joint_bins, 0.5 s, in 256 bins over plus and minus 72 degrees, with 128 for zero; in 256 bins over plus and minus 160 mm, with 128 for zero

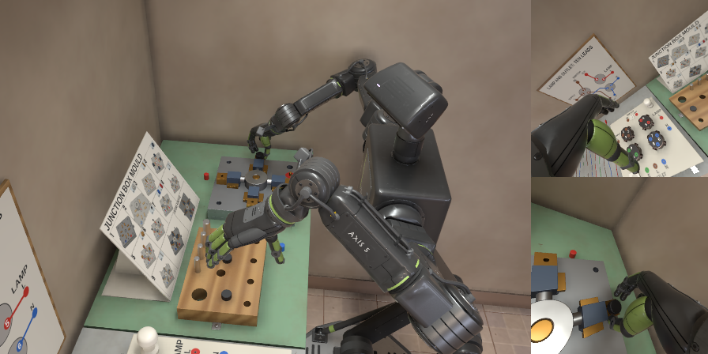R joints 107 85 -123 124 -137 73 -89, 406 -427 94, 1 0 -100, 75 -66 1, 35, tips 15 22 124, 24 72 125, 7 72 125, -10 40 66, -21 39 60. L joints 12 114 30 103 112 -89 24, 352 389 471, 0 0 -100, -100 0 0, 96, tips 15 12 123, 21 -106 124, 4 -106 125, -13 -107 122, -28 -104 102. Torso joints 422. Base. Camera 278 1019 1173, 6 -77 -63, -99 -10 3

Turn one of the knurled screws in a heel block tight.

127 125 129 128 129 134 137 31 129 143 125 127 119 127 127 119 126 128 129 127 127 128 127 128 128 128 128 128 128 128 255 128 128 128 128 128 128 128 128 128 128 128 128 128 128 128 128 128 128 128
